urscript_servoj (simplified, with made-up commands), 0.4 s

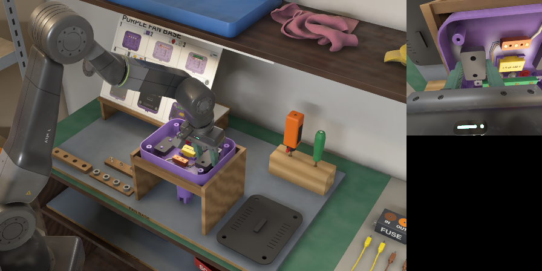R joints 52 36 86 5 48 -21, 346 -454 988, 17 -12 -98, 57 82 0, 39. Torso joints 482. Camera -757 -459 1908, 79 1 -61, 1 -100 -1
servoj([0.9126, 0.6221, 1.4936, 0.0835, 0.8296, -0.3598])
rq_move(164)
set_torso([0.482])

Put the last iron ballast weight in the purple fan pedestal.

servoj([0.9143, 0.6254, 1.5007, 0.0871, 0.8195, -0.3649])
rq_move(188)
